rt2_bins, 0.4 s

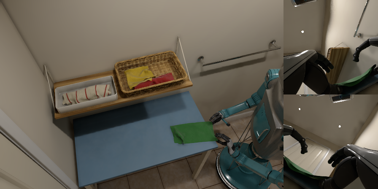R 413 -66 22, 69 72 -3, 2 3 100, 49, tips 15 15 124, 21 79 125, 4 79 125. L 381 49 23, 90 -43 -10, -9 4 -99, 50, tips 15 -14 124, 21 -79 125, 4 -79 125. Base. Camera 748 782 1386, 12 -60 -79, -99 -15 -3

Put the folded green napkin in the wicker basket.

0 128 128 126 130 130 130 165 128 137 127 128 122 128 128 125 128 128 128 126 128 128 128 166 128 118 127 127 134 127 128 132 127 128 128 128
